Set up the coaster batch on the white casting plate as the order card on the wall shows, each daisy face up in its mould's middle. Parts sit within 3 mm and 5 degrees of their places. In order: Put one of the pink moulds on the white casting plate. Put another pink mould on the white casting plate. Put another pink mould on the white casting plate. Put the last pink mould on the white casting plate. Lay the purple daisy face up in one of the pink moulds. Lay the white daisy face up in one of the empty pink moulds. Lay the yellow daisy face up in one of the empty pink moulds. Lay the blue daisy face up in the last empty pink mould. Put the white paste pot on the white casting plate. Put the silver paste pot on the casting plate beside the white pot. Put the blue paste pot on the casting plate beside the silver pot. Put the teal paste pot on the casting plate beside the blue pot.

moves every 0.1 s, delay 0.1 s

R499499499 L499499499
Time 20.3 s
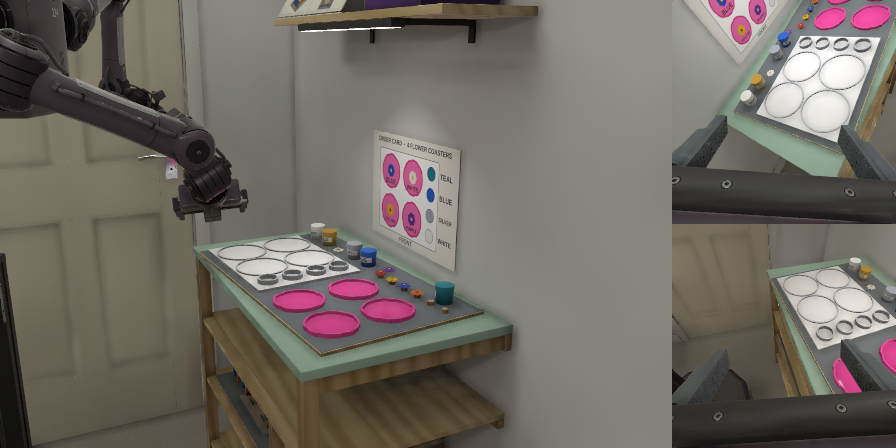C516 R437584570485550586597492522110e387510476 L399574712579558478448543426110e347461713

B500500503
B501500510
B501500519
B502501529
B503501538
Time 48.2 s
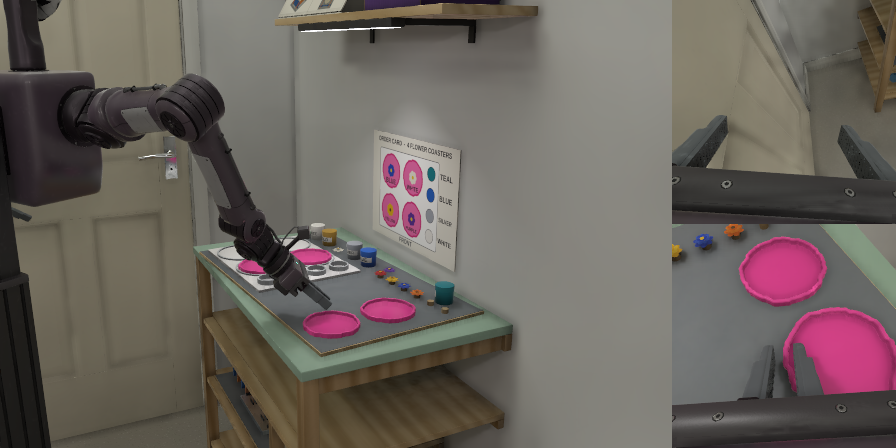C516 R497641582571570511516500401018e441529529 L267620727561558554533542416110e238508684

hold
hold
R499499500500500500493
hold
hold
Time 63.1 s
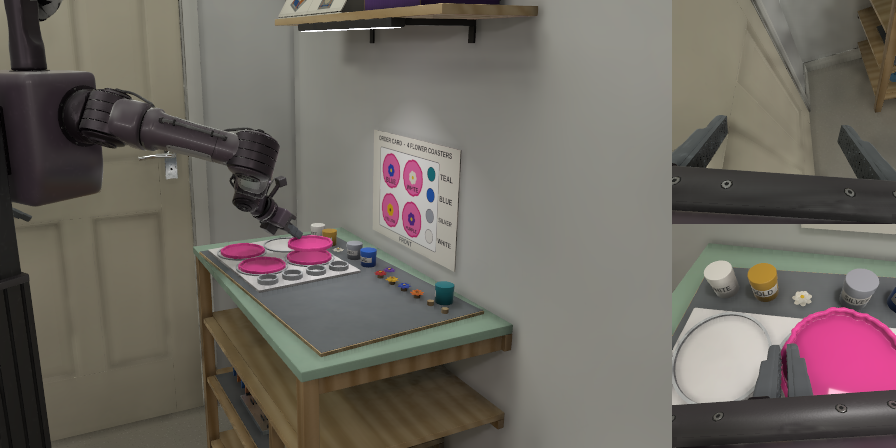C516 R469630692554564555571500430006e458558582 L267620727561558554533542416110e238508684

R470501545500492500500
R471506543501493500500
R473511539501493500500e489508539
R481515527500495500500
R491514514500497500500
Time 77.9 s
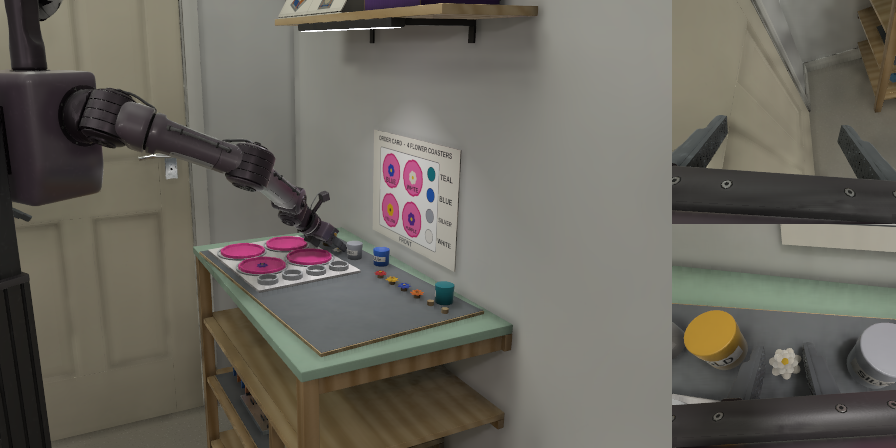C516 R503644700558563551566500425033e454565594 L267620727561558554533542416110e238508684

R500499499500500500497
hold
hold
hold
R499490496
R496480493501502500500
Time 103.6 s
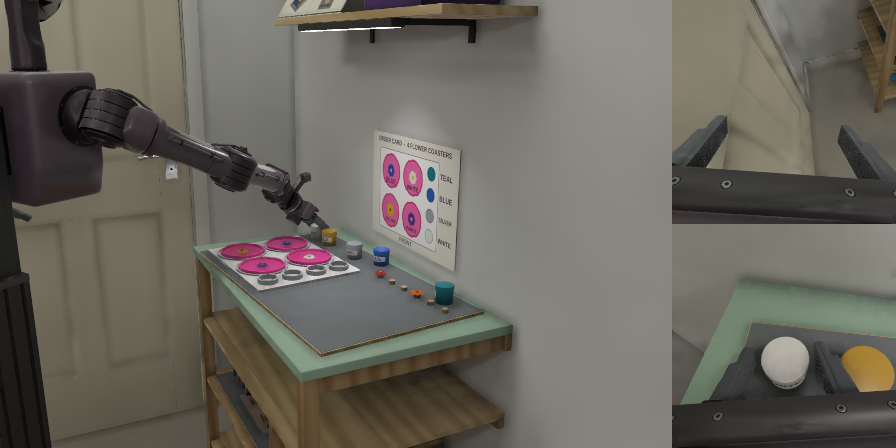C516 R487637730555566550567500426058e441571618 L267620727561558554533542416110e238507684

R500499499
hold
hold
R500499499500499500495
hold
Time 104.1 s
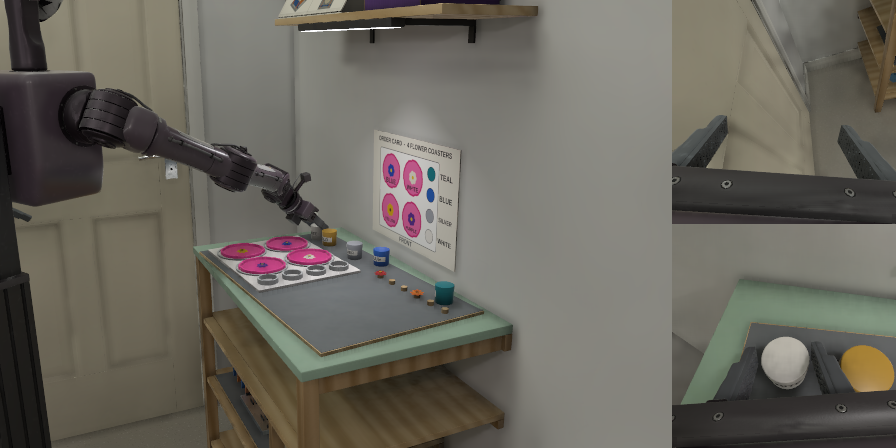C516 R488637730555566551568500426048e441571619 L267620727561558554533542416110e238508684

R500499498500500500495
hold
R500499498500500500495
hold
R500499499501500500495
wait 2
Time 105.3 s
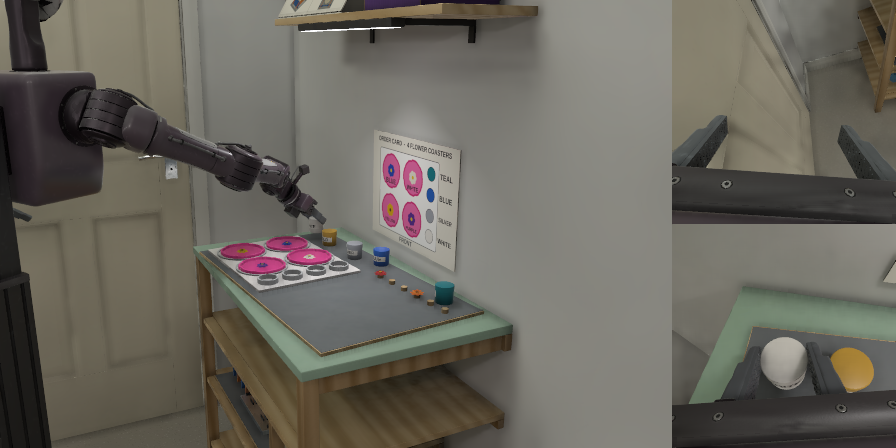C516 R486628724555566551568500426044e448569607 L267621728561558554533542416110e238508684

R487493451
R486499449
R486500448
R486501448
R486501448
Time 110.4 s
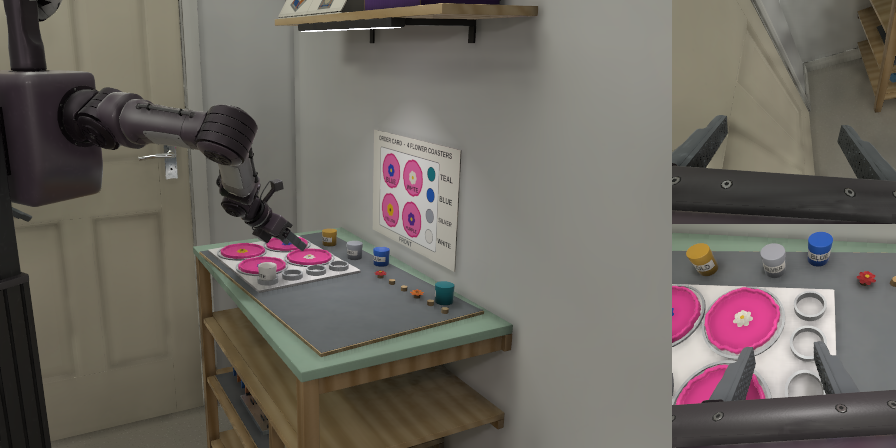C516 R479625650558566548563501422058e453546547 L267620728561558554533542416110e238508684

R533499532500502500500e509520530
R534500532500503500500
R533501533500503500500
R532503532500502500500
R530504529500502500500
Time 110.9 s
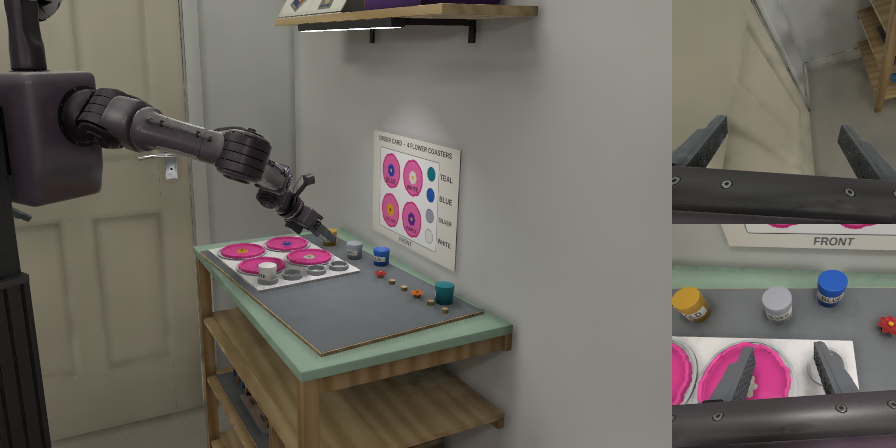C516 R497626668560566545559500419058e457556563 L267620727561558554533542416110e238508684

R523505521500502499500
R514504512
R506503504
R501500500500500500500
hold
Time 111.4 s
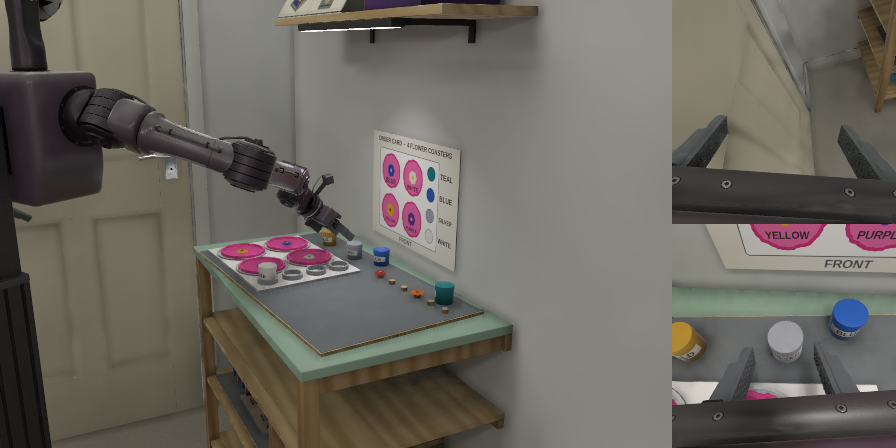C516 R506628677561566543558500418058e457560571 L267620727561558554533542416110e238508684

hold
R506504503
R512510507
R516514510
R517515511
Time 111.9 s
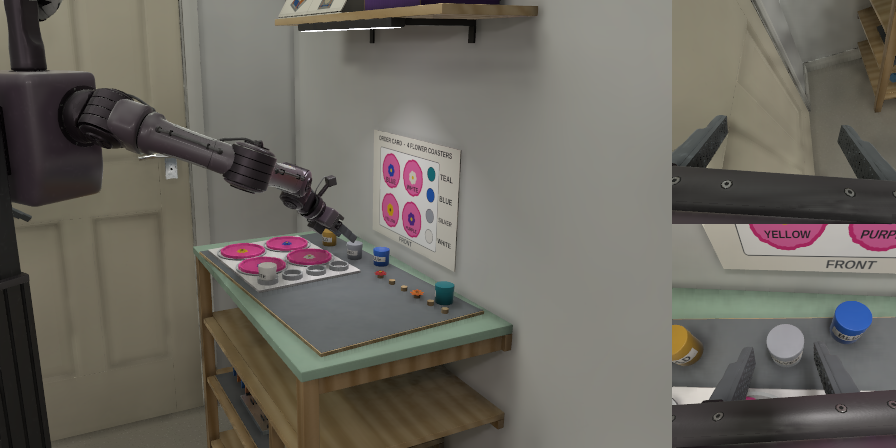C516 R510631679561566543558500418058e456563576 L267620727561558554533542416110e238508684

R513513508
R507511504
R502506500
hold
hold
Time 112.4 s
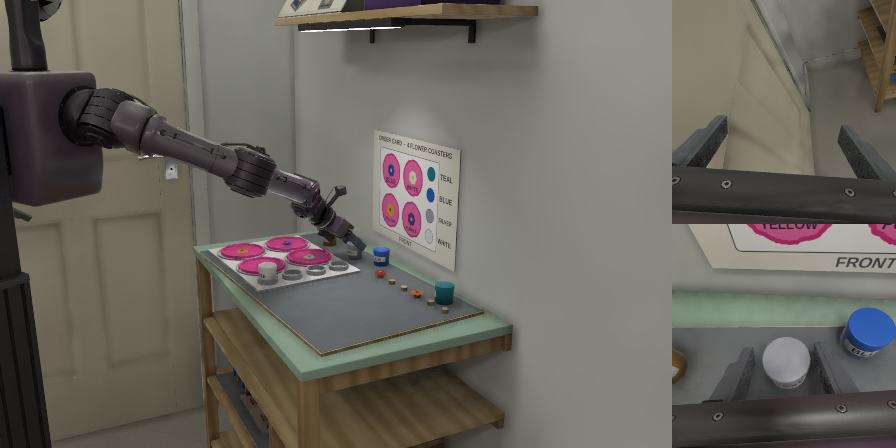C516 R515637683561566543558500418058e456565580 L267620727561558554533542416110e238508684

R500499499500500500495
hold
hold
hold
hold
R500500499500500500495
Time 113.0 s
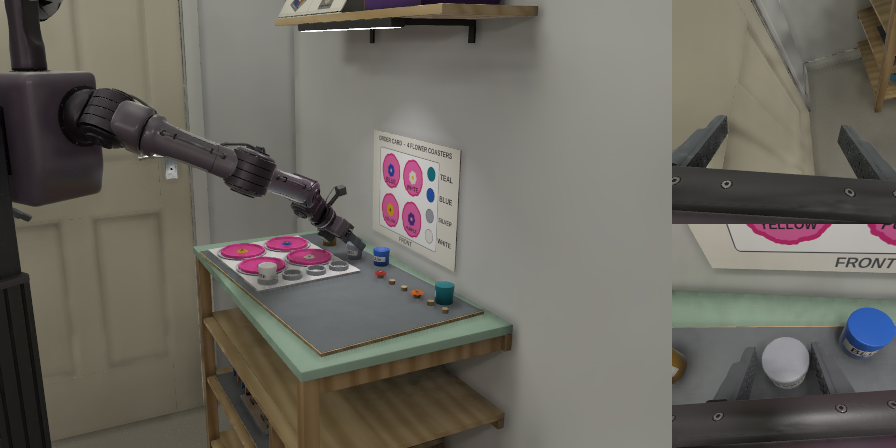C516 R515637683561566543558500418053e456565580 L267620727561558554533542416110e238508684

hold
R500499499501500500495
hold
R499499499500500500495
R499499499
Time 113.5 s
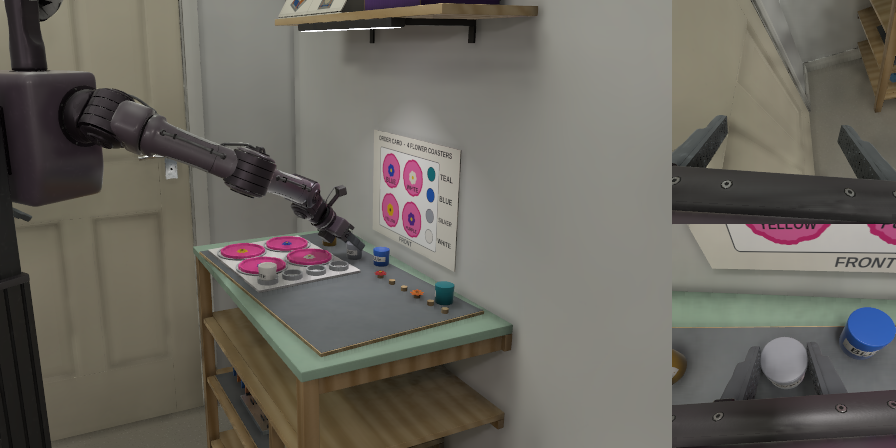C516 R515637683561566543558500418044e456565580 L267620727561558554533542416110e238508684

R500499499500500500495
hold
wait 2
R497488497
R494477493
R486472482
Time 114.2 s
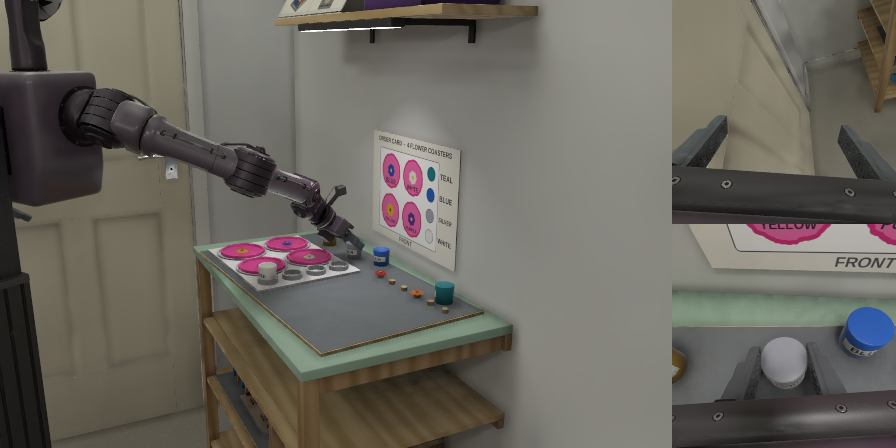C516 R514634682561566543557500418044e456563578 L267620728561558554533542416110e238508684

R475475472
R468485464
R465495461
R464500460
R464500460
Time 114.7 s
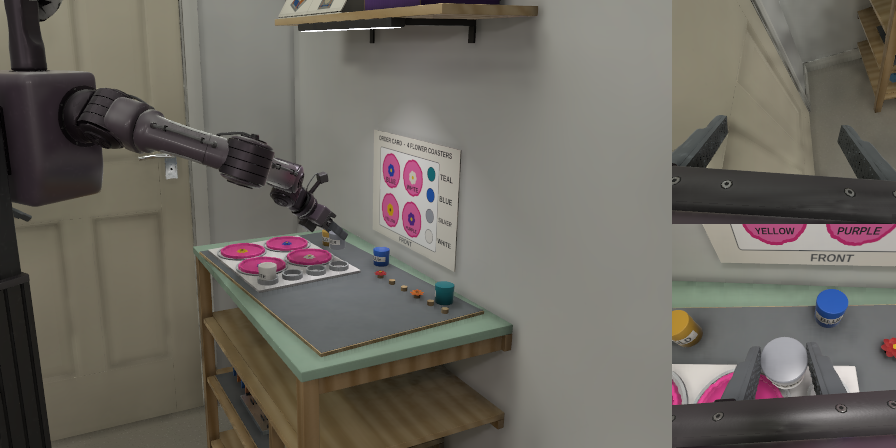C516 R499626665561566543558500418044e456554558 L267620727561558554533543416110e238508684

R464501460
R463502460
R464504461
R468507464
R477511474
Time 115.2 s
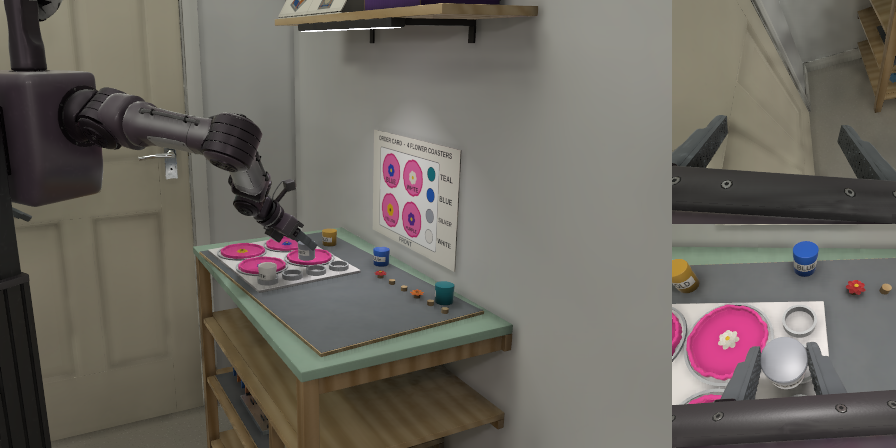C516 R479627644561566543558500418044e451542543 L267620727561558554533542416110e238508684

R487512485
R495508493
hold
hold
R499499499
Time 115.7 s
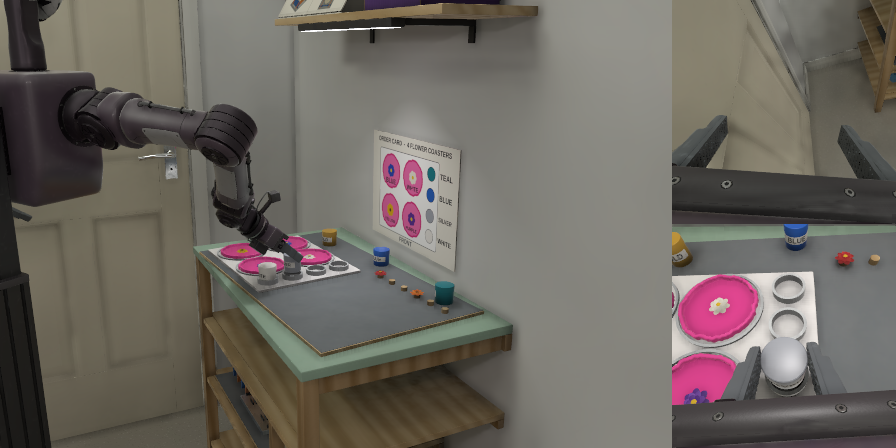C516 R475631638561566543558500418044e451541542 L267620727561558554533542416110e238508684

R499500499
R499504500
R499509500
R499510499
R499509499
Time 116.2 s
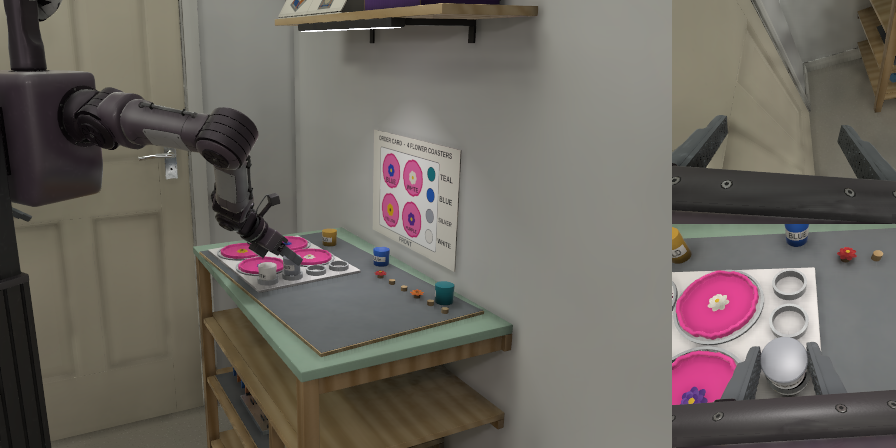C516 R474634638561566543558500418044e451543543 L267620727561558554533542416110e238508684

R499505499
hold
R499500499
hold
R500500499500500500514
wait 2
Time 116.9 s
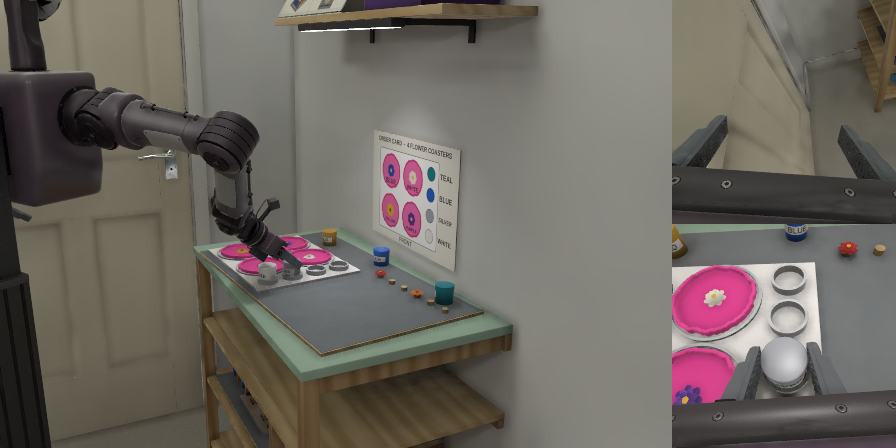C516 R474635638562566543557500418044e451544544 L267620727561558554533542416110e238508684

hold
hold
hold
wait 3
R503487501
R509476504
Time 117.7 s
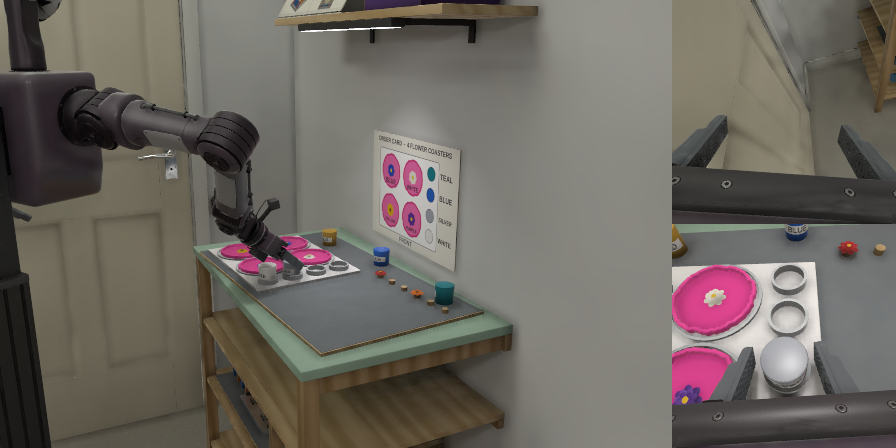C516 R475633639561566543558500418058e451543543 L267620727561558554533542416110e238508684

R523476511501501500500
R537482519501502500500
R546490524500502500500
R549497524500502499500
R550500524
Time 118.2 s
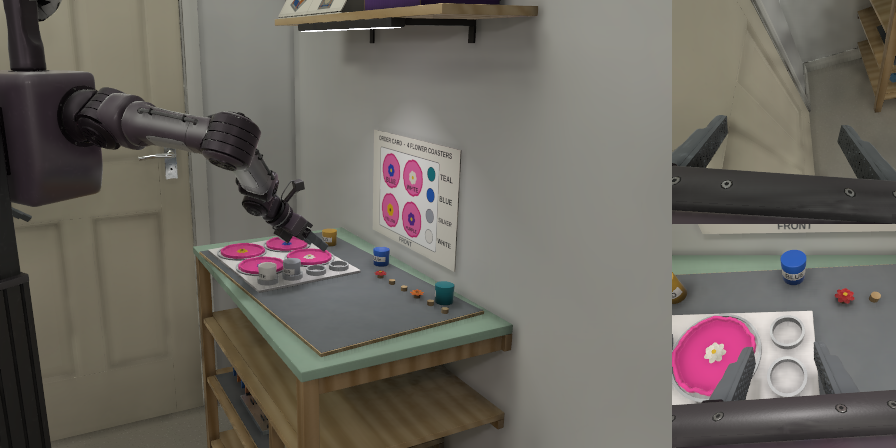C516 R495626649563565542555500417058e453546548 L267620728561558554533542416110e238508684

R549500524501501500500e508517526
R548501524501502499500
R544502523
R534505517
R522505511
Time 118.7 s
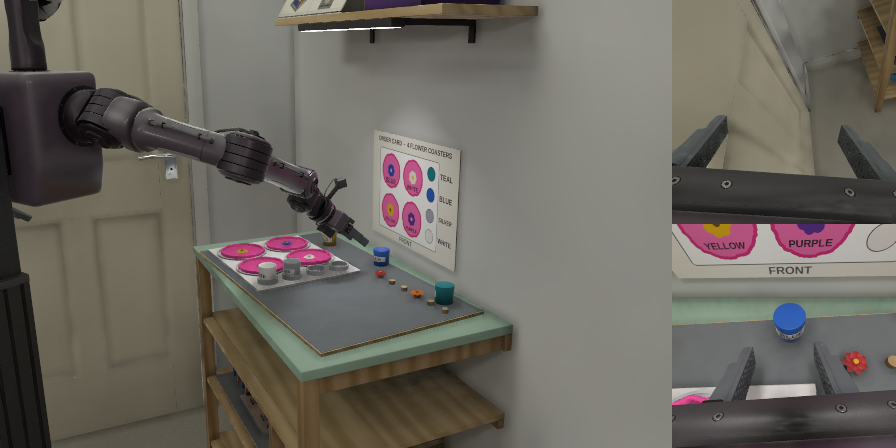C516 R519627662565565541553500415058e457556562 L267620728561558554533542416110e238508684

R510503504500501499500
hold
hold
hold
R508504502
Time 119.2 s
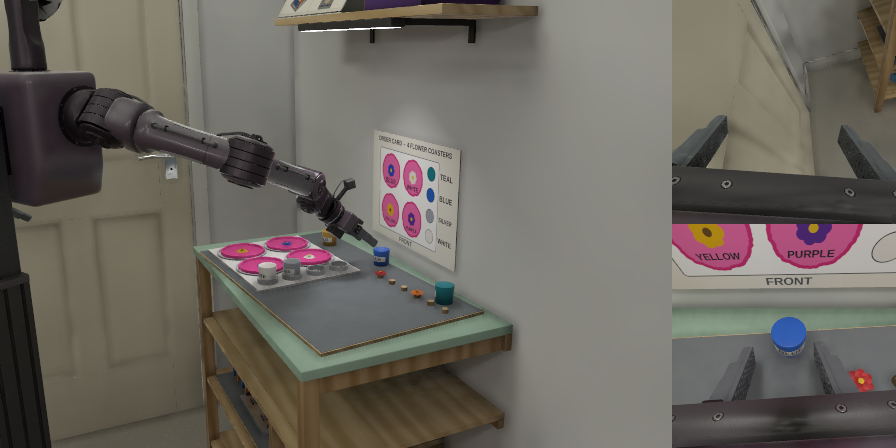C516 R522628664565564540552500415058e457557564 L267620727561558554533543416110e238508684

R517509505
R521513509
R521515511
R516515508
R508512504
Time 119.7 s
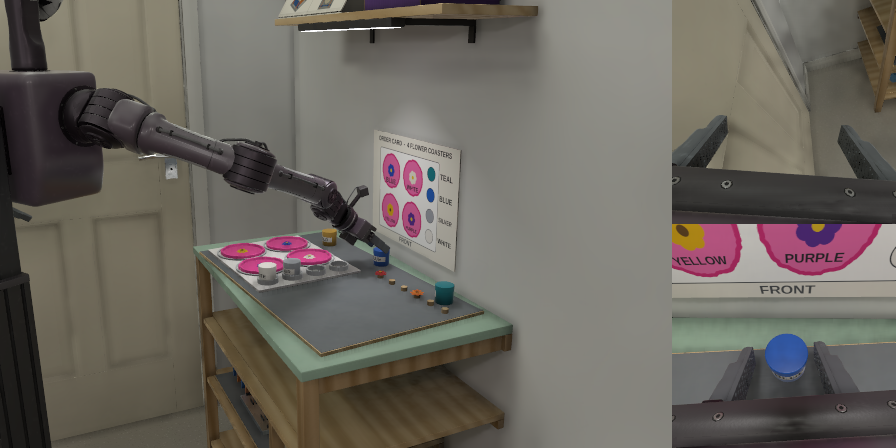C516 R532636669565564540553500415058e456563575 L267620728561558554533542416110e238508684

R503506500
hold
hold
R499499499500500500495
hold
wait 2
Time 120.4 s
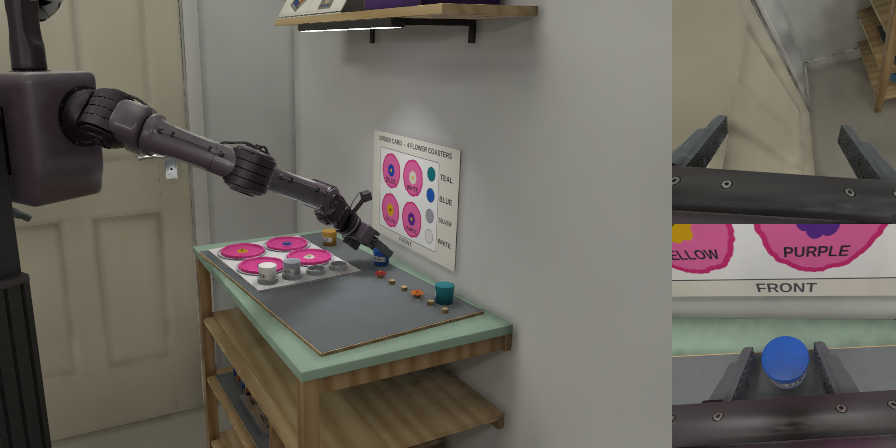C516 R533637669565564540553500415058e456564576 L267620727561558554533542416110e238508684

hold
hold
R500500499501500500495
hold
R499499499500500500495
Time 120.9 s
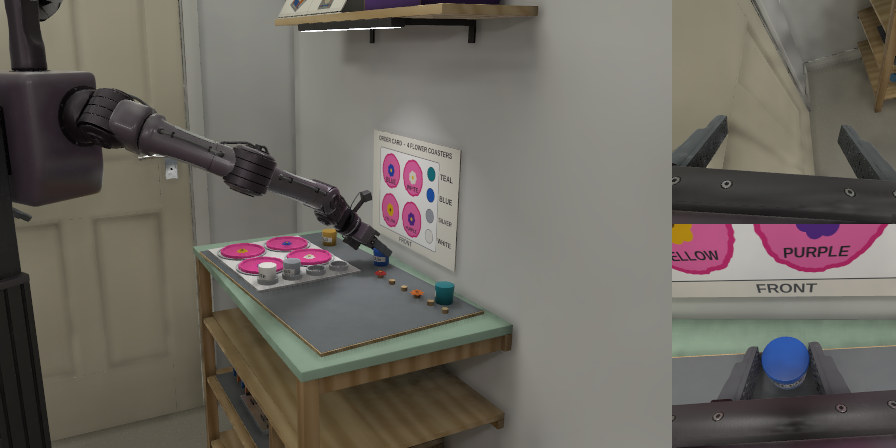C516 R533637669565564541553500415048e456564576 L267620727561558554533542416110e238508684

R499499499
R500499499500500500495
hold
R499499500500500500495
R499499500
hold
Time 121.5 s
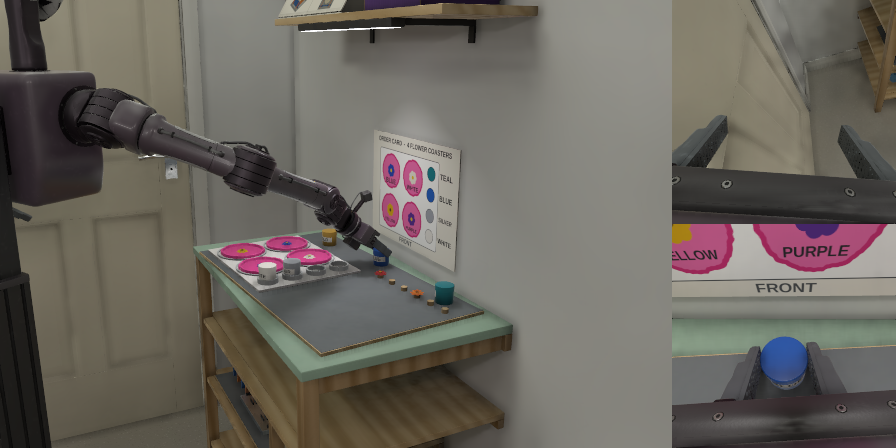C516 R533637669565564540553500415044e456564576 L267620727561558554533542416110e238508684

hold
R497488497
R492477495
R480472488
R466476482
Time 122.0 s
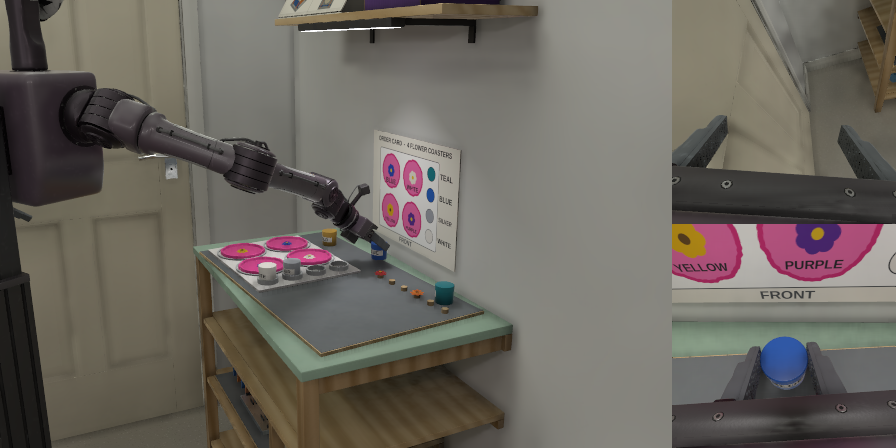C516 R528630667565564540552500415044e457559569 L267620727561558554533543416110e238508684

R457486478
R453495477
R452500476
R452501476
R453504476
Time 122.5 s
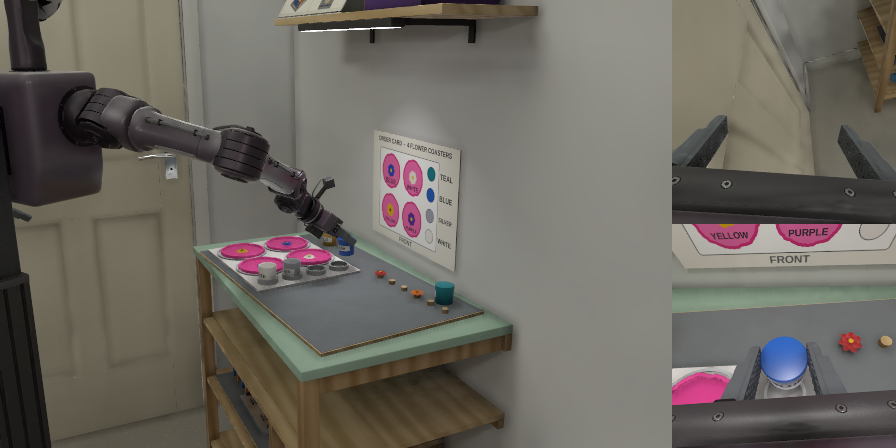C516 R503626654565564540553500415044e455550553 L267620727561558554533542416110e238508684

R457507477
R469510484
R481512490
R492508496
R498503498
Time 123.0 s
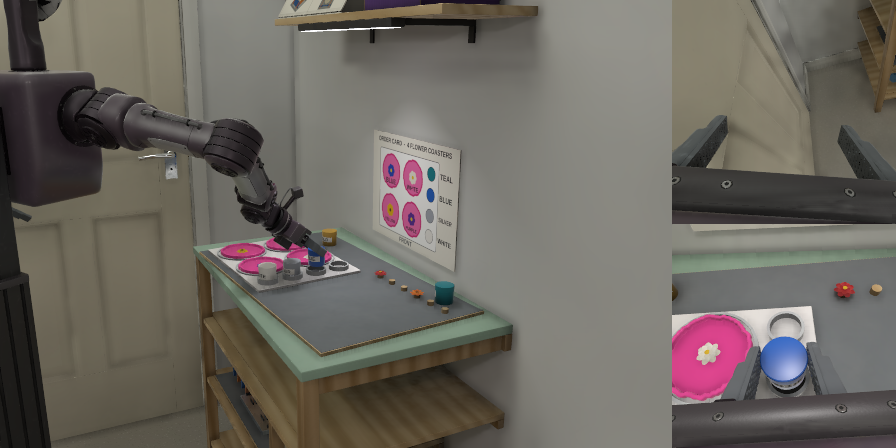C516 R489631647565564540552500415044e453548548 L267620727561558554533542416110e238508684

hold
hold
R499504499
R499508499
R499510499
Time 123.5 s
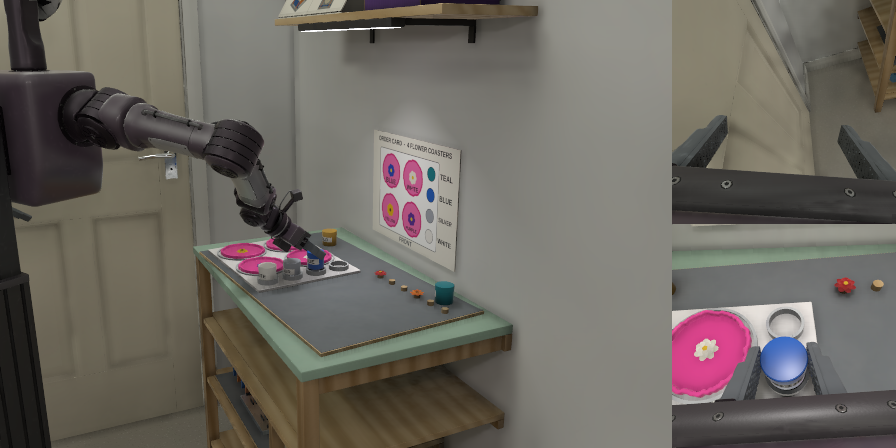C516 R489633647565564540553500415044e453549548 L267620727561558554533542416110e238508684

R500509499
R500505499
hold
hold
R499500499500500500514
hold
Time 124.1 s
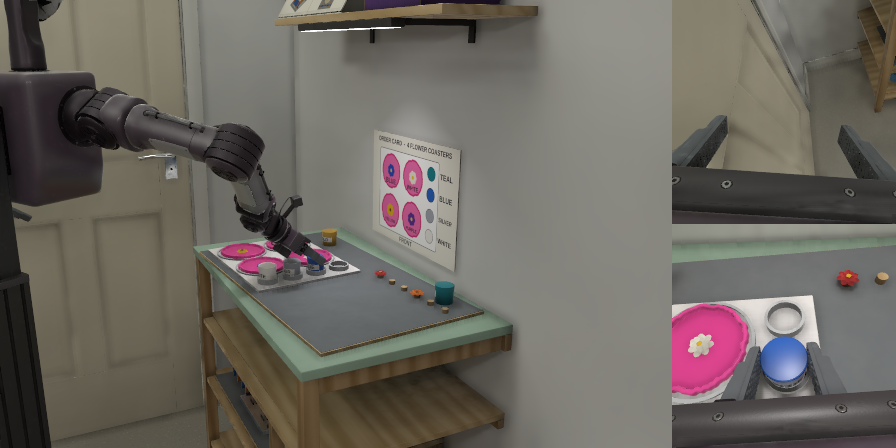C516 R489635647565564540553500415044e453550549 L267620727561558554533543416110e238508684

hold
hold
R500499499
hold
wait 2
R500489499
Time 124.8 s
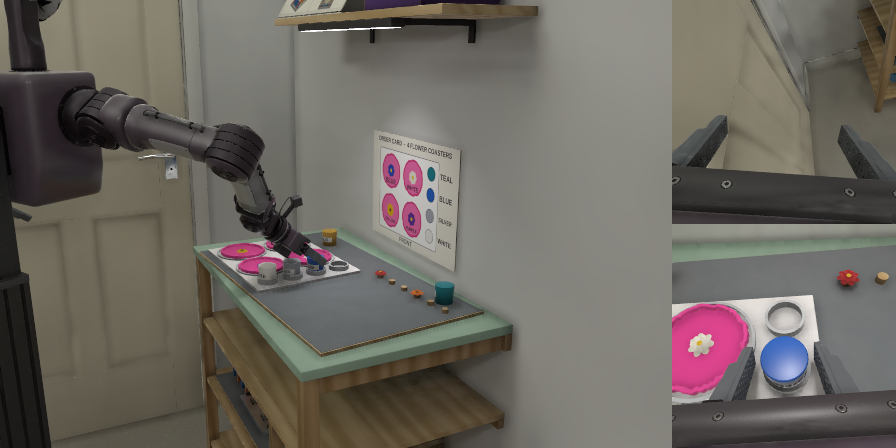C516 R489635647565564540553500415058e453550549 L267620727561558554533542416110e238508684

R499478497
R495475487500501500500
R494477477501502500500
R512486472501503500500
R533495471500503499500
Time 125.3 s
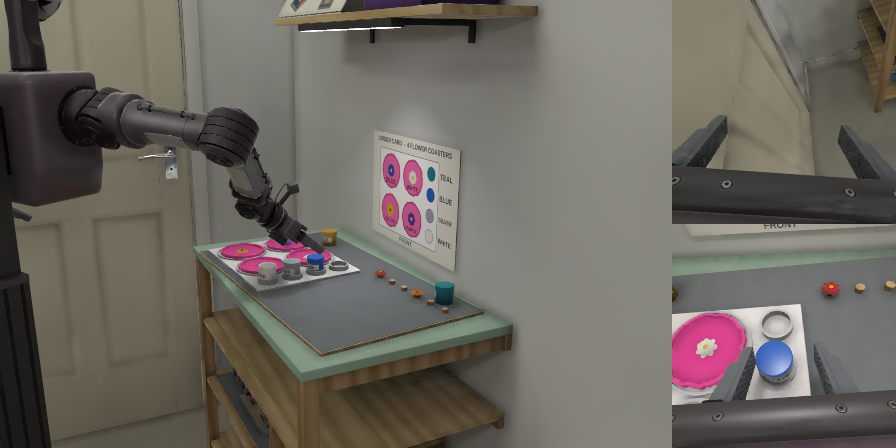C516 R489625639566564539550501413058e451540542 L267620727561558554534543416110e238508684

R544500472500503499500
R545501472500503500500
R544500472500503500500
R543499472500503499500
R543499473501503499500
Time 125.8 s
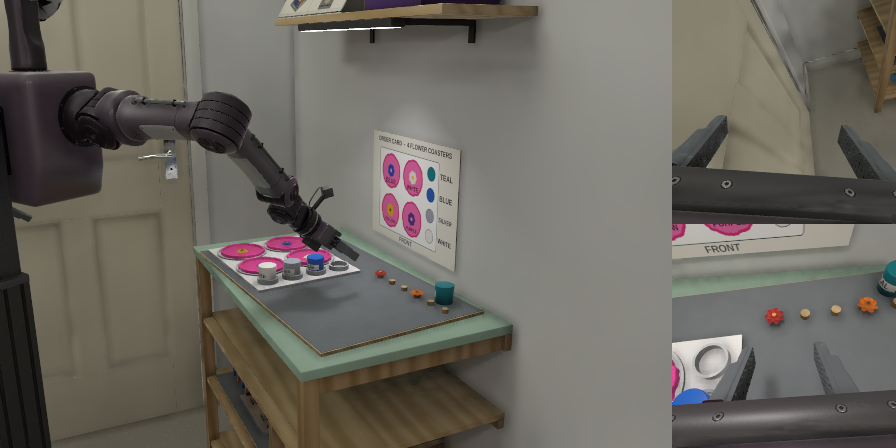C516 R514625624569563535545500411058e449534539 L267620727561558554533543416110e238508684

R543499473501503500500
R544499472500503500500
R544500472500503499500
R543501473500503499500
R542501473500503499500
